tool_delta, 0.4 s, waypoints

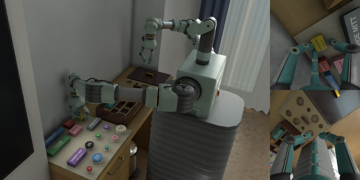R 124 758 1603, 0 100 0, 100 0 -9, 26, tips 0 -21 147, 18 10 147, -18 10 147. L -272 950 1240, 3 100 9, 91 1 -42, 34, tips 0 47 147, 12 -6 147, -12 -7 147. Base. Camera 985, 3 52 85, 100 -5 0

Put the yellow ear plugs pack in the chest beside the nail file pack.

R500500500500500500501t500499500i500500500m500500500 L500500500499500500495t500496500i498501500m501501500 B500500500
